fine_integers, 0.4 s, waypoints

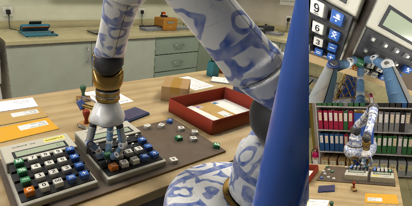R 423 179 67, 0 0 -100, 0 -100 0, 19, tips 0 -16 146, 16 9 145, -16 9 146. Base. Camera -241 437 487, 80 -48 -36, -49 -87 6
42293,17862,6743,-31371,-15,3,1907,0,-1591,14550,1584,880,14533,-1603,937,14551,0,0,0

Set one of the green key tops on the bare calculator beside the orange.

42364,17829,5985,-31372,-22,-11,1994,0,-1597,14501,1649,893,14502,-1629,949,14570,12,-3,0
